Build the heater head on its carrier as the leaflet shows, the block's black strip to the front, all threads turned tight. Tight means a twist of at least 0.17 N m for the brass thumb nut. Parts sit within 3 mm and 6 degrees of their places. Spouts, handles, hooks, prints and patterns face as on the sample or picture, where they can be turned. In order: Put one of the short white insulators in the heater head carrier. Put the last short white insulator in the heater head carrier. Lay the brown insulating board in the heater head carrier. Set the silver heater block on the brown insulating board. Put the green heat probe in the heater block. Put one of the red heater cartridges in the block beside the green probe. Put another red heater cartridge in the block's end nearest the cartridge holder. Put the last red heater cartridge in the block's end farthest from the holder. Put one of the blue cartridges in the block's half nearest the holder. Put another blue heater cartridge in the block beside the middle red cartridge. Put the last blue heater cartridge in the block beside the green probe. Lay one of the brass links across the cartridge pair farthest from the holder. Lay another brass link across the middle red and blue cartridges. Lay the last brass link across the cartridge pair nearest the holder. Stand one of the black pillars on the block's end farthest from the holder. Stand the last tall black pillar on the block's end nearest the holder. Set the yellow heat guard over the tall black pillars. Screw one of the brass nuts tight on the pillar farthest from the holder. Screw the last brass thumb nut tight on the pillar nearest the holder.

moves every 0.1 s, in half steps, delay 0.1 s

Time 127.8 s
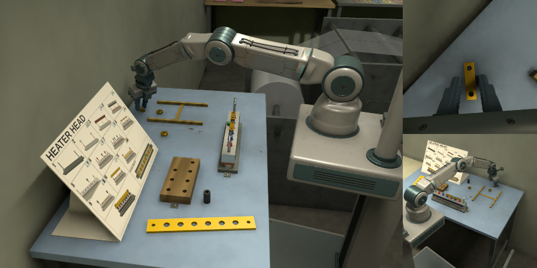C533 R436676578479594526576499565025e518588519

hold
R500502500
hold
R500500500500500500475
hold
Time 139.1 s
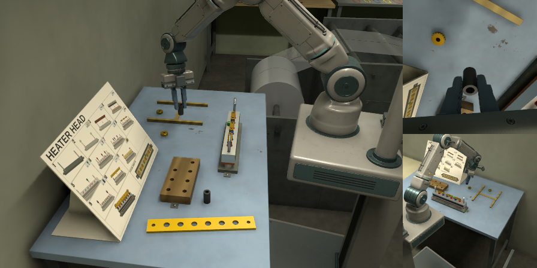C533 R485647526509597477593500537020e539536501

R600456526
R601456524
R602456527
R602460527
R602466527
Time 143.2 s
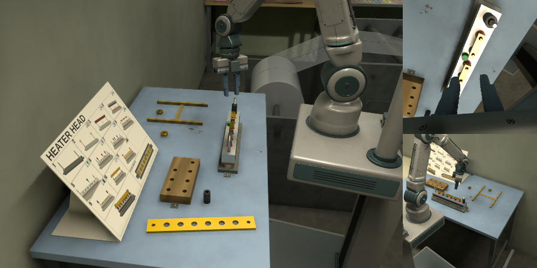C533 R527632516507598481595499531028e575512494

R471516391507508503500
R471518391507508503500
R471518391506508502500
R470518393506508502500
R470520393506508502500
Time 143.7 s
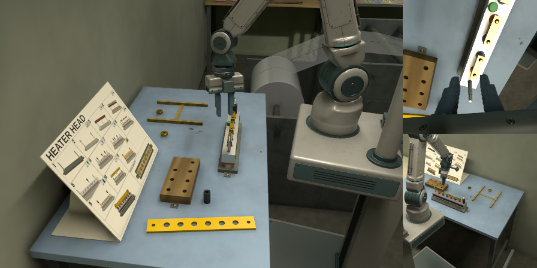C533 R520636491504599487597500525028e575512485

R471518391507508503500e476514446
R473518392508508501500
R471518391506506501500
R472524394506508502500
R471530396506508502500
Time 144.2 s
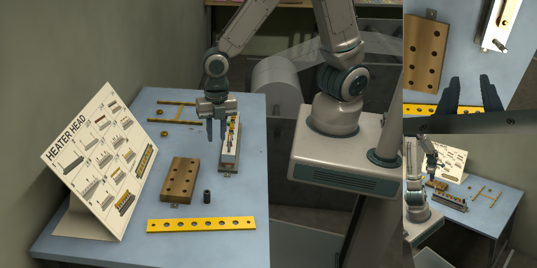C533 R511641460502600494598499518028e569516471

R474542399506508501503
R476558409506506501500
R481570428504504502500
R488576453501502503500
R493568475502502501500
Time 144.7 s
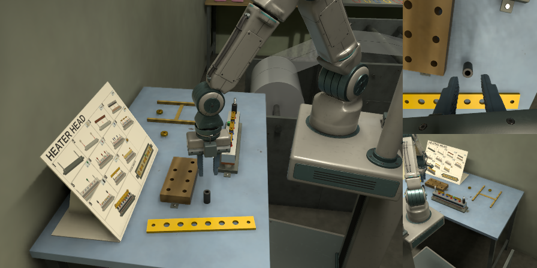C533 R505656437501600500599499513031e559526453

R497548492
R499524497
hold
hold
hold
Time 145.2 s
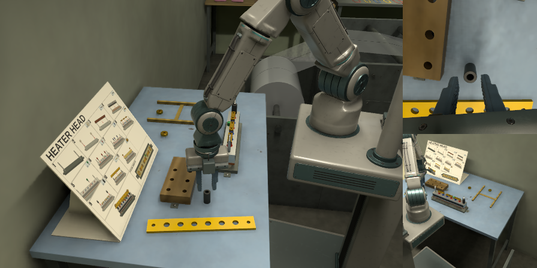C533 R504664435501600501599499512031e553533447

R501510503499500502500
R501522503
R502532501
R500534500
R500526500
R499516502
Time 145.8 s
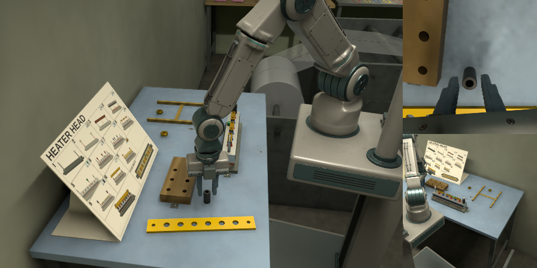C533 R505670435500600500599500512031e550536446

R500506500
R500502500
hold
R500500500500500500469
hold
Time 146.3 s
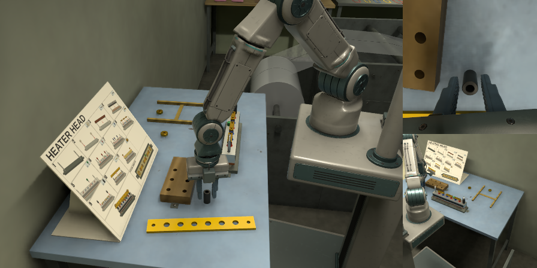C533 R504672435500600500599500512031e548538446

hold
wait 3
R503484503
R505464509
R512438527
R521422546
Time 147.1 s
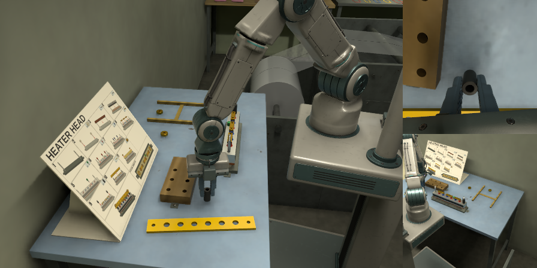C533 R505669436500600500599500512019e550535447

R527416562
R533420569
R534424572
R533426573
R534428576
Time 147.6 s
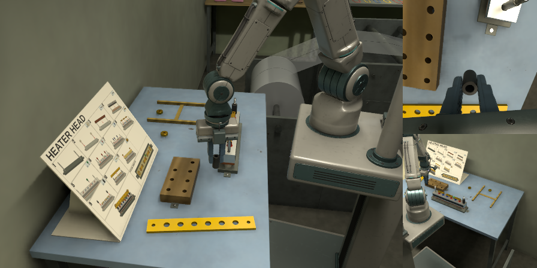C533 R511651449499600500599501512019e565520461

R536432577
R535442574
R531456568500502500500
R522484549
R513510530
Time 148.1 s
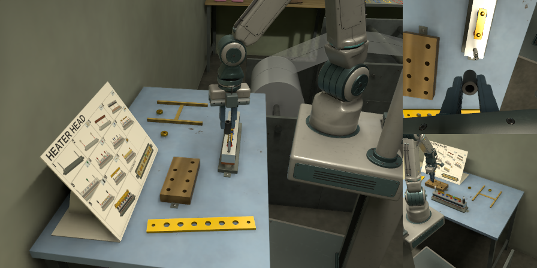C533 R520634468500600500599500512019e582510475

R505524513501500498500
R502524505
R502514501
hold
hold
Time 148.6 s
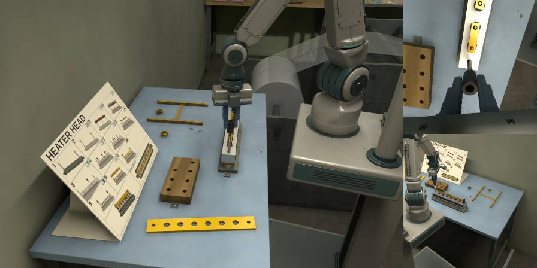C533 R523637474500600500599500511019e581511476

R498506499
R499514497500498500500
R499524497
R500528500
R499536502
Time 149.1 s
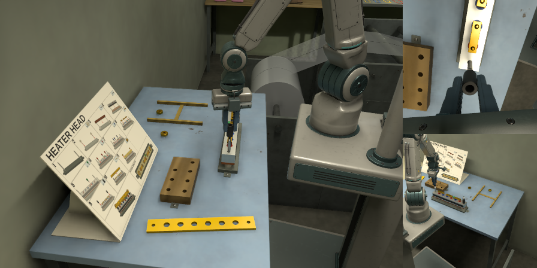C533 R523640473500600500599500512019e578512474

R499544502
R500552500
R500552500
R500542500
R500526500
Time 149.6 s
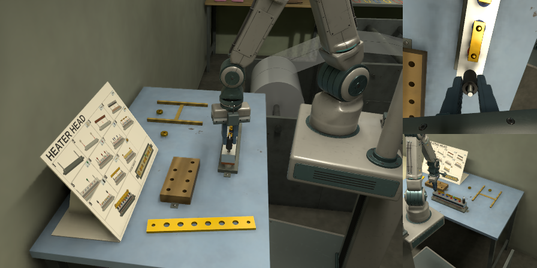C533 R523653474500600500599500512019e567516471

R500510500
hold
hold
R500502500500500500510
R500502500500500500508
hold
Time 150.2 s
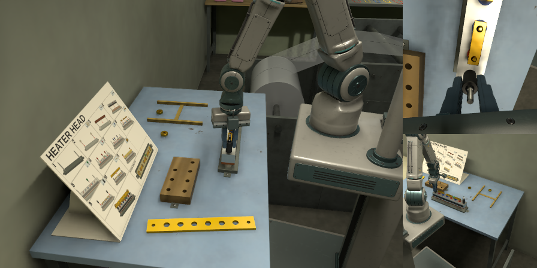C533 R523655474500600500599500512021e564518471

hold
R502488501
R500472500
R499446497501498498500
R497416492501494498500
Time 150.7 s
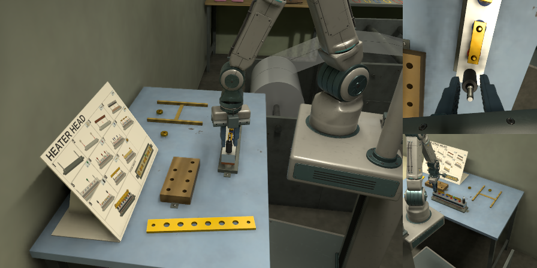C533 R523653474500600500599500512027e566517471

R491412474500482500504
R482430451502466501500
R473466427502450501504
R466502409500438500500
R465530404500434500504
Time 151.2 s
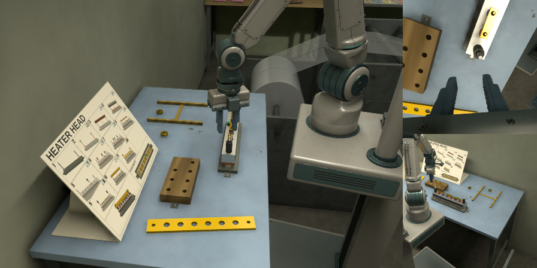C533 R519635464500600501594500534035e579512472

R465546404500434500500
R466554407500436500504
R466556407500436500500
R467558409499438502503
R467560409499438502500
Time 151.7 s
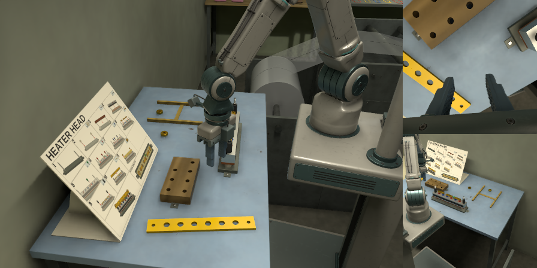C533 R510647440500600501559499581043e564521460

R468562414499440502504
R469564417500442500500
R474566425500448500500
R478566440499458502500
R486556461497472501500
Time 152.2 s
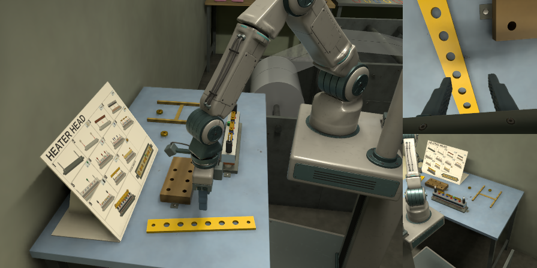C533 R502663417500600502509498600050e549536448

R493538482
R498520495500496500500
R500508500
hold
hold
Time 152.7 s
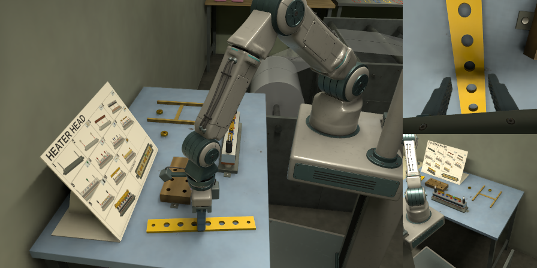C533 R500672412499600501496499600050e544544444

hold
hold
R500510500498500499500
R502520501
R501524503
R501518503
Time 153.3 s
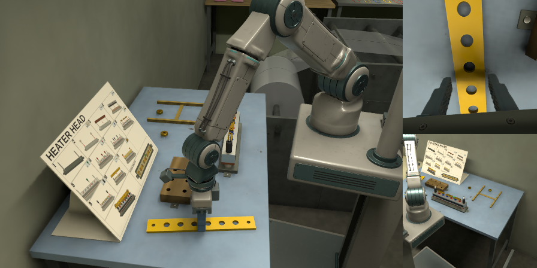C533 R500674412500600500496500600050e543545444

R500510500
hold
R500500500
R499500502500500500460
R499500502500500500460
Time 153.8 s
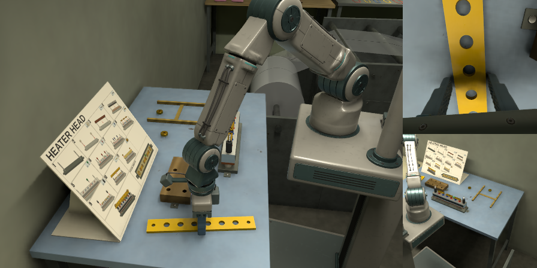C533 R500677412500600500496500600050e542547443

R500500500500500500460
R500500500500500500490
R500500500500500500490
R500500500500500500490
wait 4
R500482500
R502460501
R502428505
R505406513501496498500
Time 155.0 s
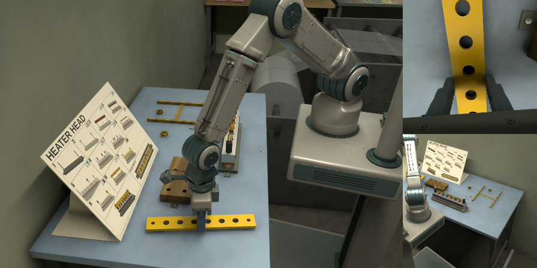C533 R500673412500600500496500600042e543544444

R509398530501488498500
R513406549500478500500
R520422570500470500500
R523438582500466500500
R525456587500464500500
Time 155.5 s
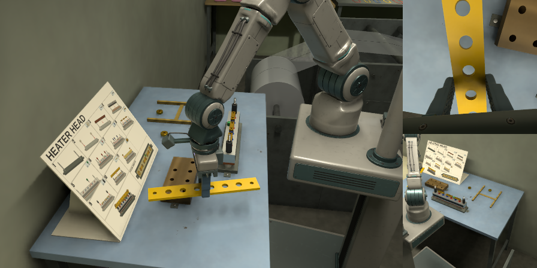C533 R503650422500600500482500598042e553528457

R525468587500464500500
R525478587501464498500
R525482587503464499500
R525484587502462501500
R527484588500462500500
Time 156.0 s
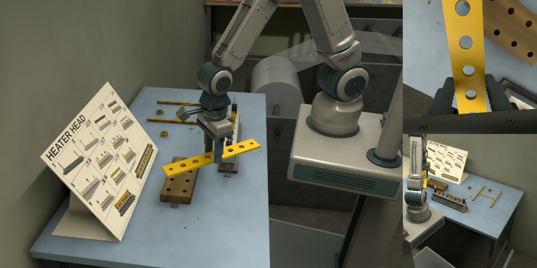C533 R510642445500600500451500587042e562518473

R527484588500464500500
R526484590500464500500
R525484587500462500500
R525484587500462500500
R525484587502462501500
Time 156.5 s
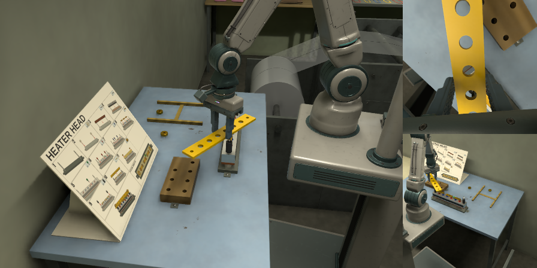C533 R517638467500600499424500565042e573513485

R527484588502462501500
R527486588503464499500
R525490587501464498500
R524494589500462500500
R526504585500464500500
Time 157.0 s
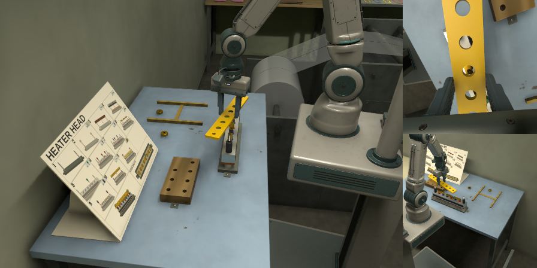C533 R524635490500600499407500537042e582510491

R519520567502472501500
R511534544502480501500
R506534520
R504524506
R500512500500500500500
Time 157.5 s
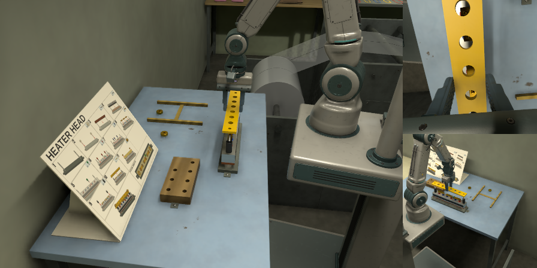C533 R528640505500600499401500515042e581511497

hold
hold
hold
R500506500
R500516500501498498500
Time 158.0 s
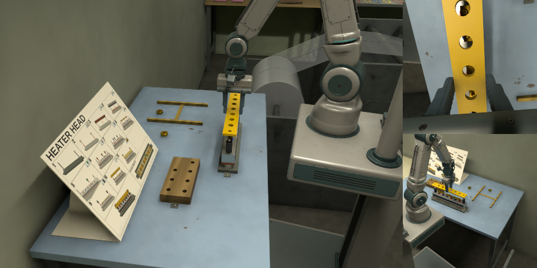C533 R528642505500600499401500515042e579511497

R500526500
R498530499
R500528500
R502522501
hold
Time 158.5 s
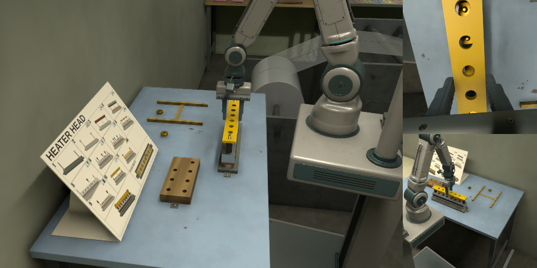C533 R528649505501600500401501514042e573514500

R501502498
hold
R500500500
R500500500500500500510
R500500500500500500508
R500498500
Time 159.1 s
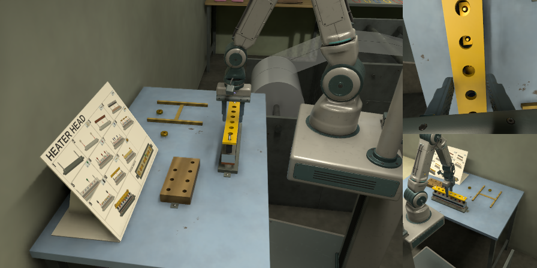C533 R528650505501600500401501514052e572514500

R499484502
R493470506
R474468524
R450478544500500500496
R430494561
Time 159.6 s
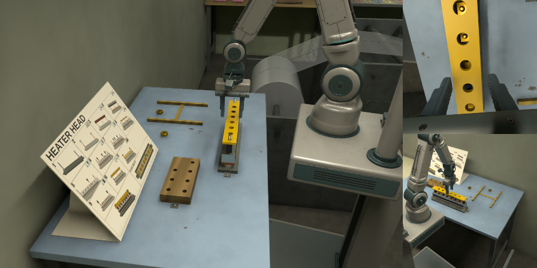C533 R526645507500600500401500514050e575513500

R421508570
R418518573
R417524575502500501497
R418526573
R419526571
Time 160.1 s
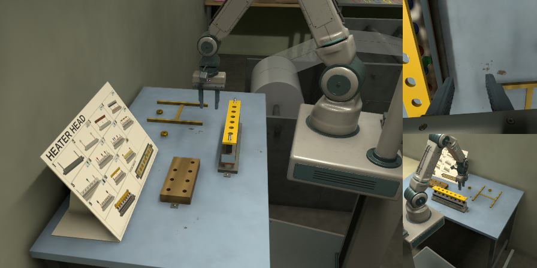C533 R506647525501600500401501514043e562522511

R418524573e444556539
R418524573500500500496e445560537
R419526571
R419526571
R418526573
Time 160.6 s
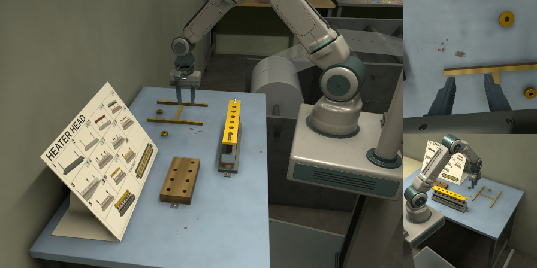C533 R487653542502600500401502514039e547537522

R419528571501500503497
R420532570
R422538569
R433544558
R450548544502502501500
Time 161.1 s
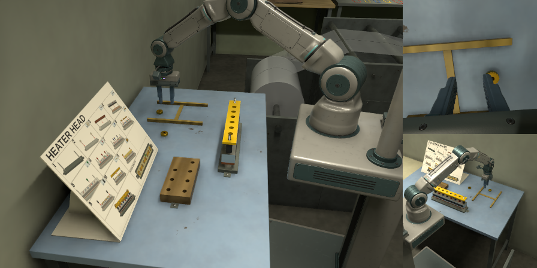C533 R464662563501600500401501514036e534561532

R472540525
R487528510
R497512501
R500504500
hold
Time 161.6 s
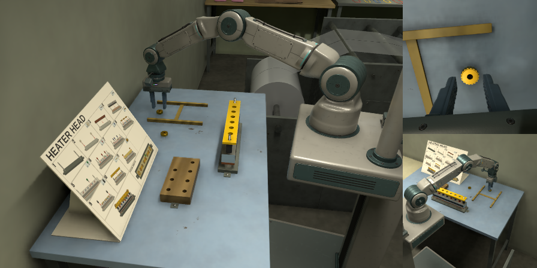C533 R457671569501600500401501515036e529575534

hold
R498514499
R499528497
R501532498
R500524500
R500512500
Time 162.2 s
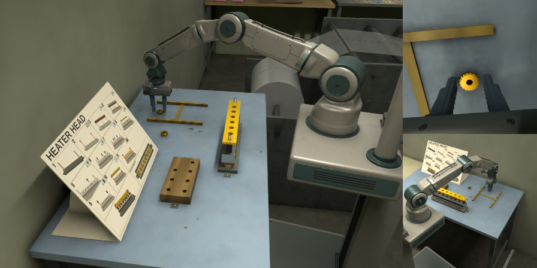C533 R457675569501600501401501515036e528578534

hold
hold
R500500500499498502485
R500500500
R502500501500500500500
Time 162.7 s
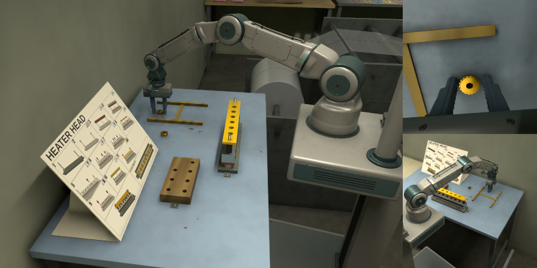C533 R457677569501600501401501515036e528579535

R500498500
hold
R500500500500500500496
hold
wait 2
R505482498
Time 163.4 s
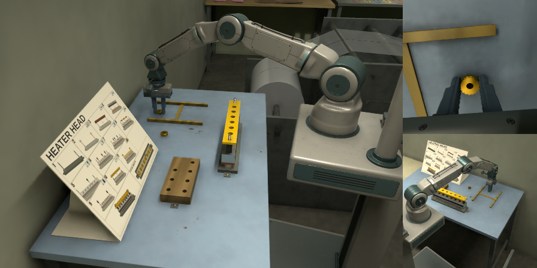C533 R457677569500600500401500514025e528579535

R513462495500496500500
R539442484500488500500
R567436472501480498500
R585436465500476500500
R591442461498474499500
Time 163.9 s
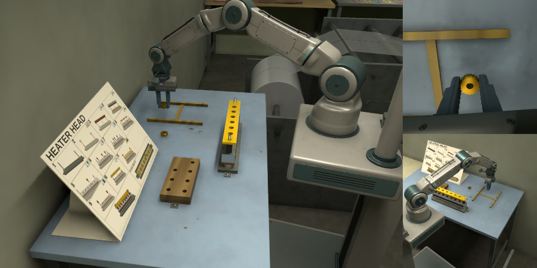C533 R465667566500600501400500506025e534564534

R596448461499474497500
R597450462499472497500
R598452460500472500500
R597454462500472500500
R596454459498472499500
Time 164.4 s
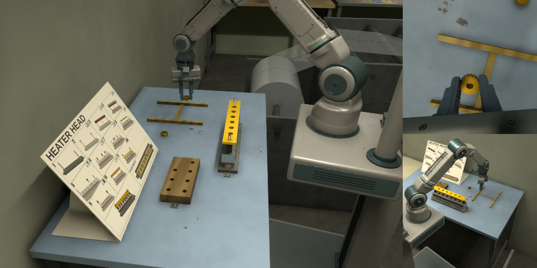C533 R487654557500600501401501485025e552538530

R596454459499472497500
R598454460499472497500
R598456460500472500500
R598460460500472500500
R596468461498472499500
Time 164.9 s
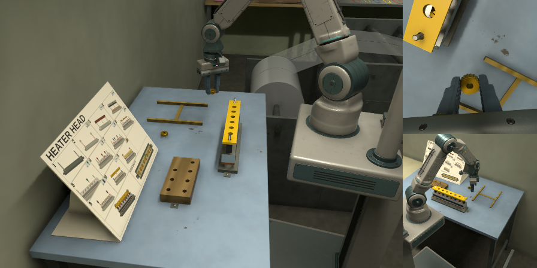C533 R512642546500600501408501460025e573520521

R582486466499476497500
R561506474499482497500
R532518486500490500500
R511522496
R502514501
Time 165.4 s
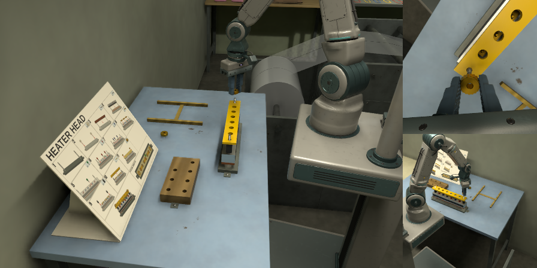C533 R533639537500600501419500442025e585513513

hold
R500500500
hold
hold
R498506499498500499500
R498514499
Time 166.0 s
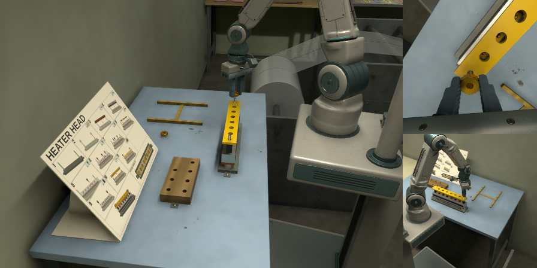C533 R533641537500600501419500442025e584514514

R499520502
R500522500
R500520500
R500518500
hold
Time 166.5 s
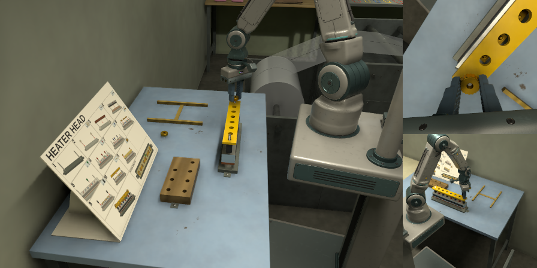C533 R533646537500600500419500442025e581516517

hold
R500502500
Re493500495
hold
hold
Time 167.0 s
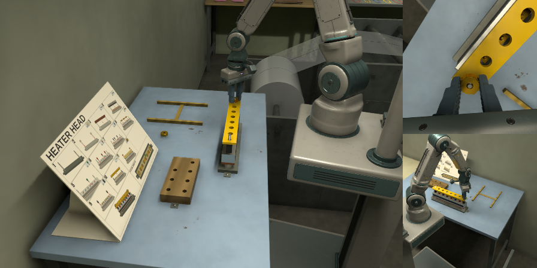C533 R533647537500600500419500442024e580516517

R500502500500528500500
R499500502500560500500
R499500502498590499500
R499500502498608499500
R499500502500616500500
